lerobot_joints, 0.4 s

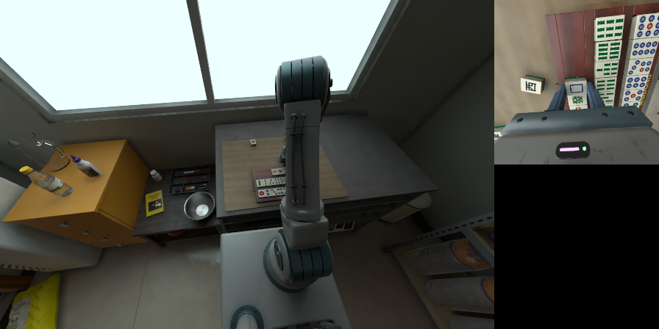R joints -2 37 -21 121 29 27 48, 471 -112 44, 0 1 -100, -100 -2 0, 39. Torso joints 532. Base. Camera -2 142 736, 61 -7 -79, -11 -99 0
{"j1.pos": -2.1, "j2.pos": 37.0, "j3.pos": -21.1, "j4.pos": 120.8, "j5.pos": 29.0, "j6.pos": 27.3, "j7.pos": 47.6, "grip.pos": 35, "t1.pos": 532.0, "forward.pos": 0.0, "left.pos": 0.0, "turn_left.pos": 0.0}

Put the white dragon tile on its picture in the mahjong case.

{"j1.pos": -1.6, "j2.pos": 37.7, "j3.pos": -20.5, "j4.pos": 120.7, "j5.pos": 29.5, "j6.pos": 26.6, "j7.pos": 47.2, "grip.pos": 26, "t1.pos": 532.0, "forward.pos": -0.1, "left.pos": 0.0, "turn_left.pos": 0.0}
